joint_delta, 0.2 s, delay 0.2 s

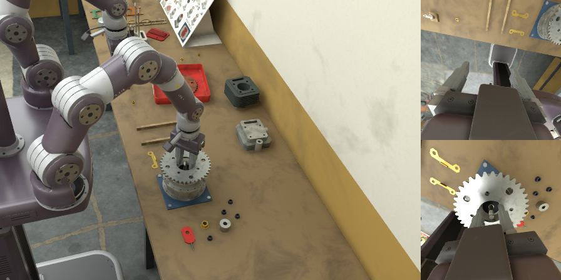R joints -20 28 30 92 0 30 -25, 433 -51 126, 1 0 -100, 71 -71 0, 34. L joints 8 -19 22 126 0 50 -8, 285 221 311, 1 1 -100, -1 -100 -1, 94. Torso joints 798. Base. Camera 88 -1007 1199, 29 66 -69, 94 -32 9

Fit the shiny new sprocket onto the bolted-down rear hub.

R500508504497500491501505 L500499500501500500500500 B500500500
